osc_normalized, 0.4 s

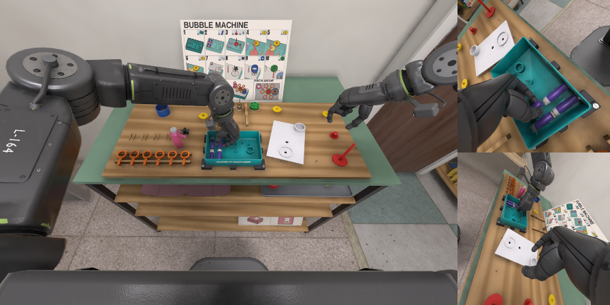R 461 -291 188, 0 0 -100, 51 86 0, 20, tips 12 17 104, 12 62 105, 6 37 62, -8 34 56, -18 33 50. L 499 25 48, 0 47 -88, 0 88 47, 3, tips 13 -28 105, 13 -51 105, 6 -38 53, -8 -36 47, -19 -35 43. Base. Head 0 54. Camera 126 -2 523, 58 0 -82, 0 -100 0

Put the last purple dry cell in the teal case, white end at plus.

[0.000, 0.000, 0.000, 0.000, 0.000, 0.000, 0.50, 0.000, 0.000, 0.000, 0.000, 0.000, 0.000, 0.000, 0.000, 0.000, 0.000, 0.000, 0.000, 0.000, 0.000, 0.000, 0.002, 0.020, -0.045, 0.001, 0.002, -0.056, 1.00, 0.000, 0.000, 0.000, 0.000, 0.000, 0.000, 0.000, 0.006, 0.007, 0.000, 0.000, 0.000, 0.006, 0.006, 0.001, 0.000, 0.000, 0.000, 0.000, 0.000]
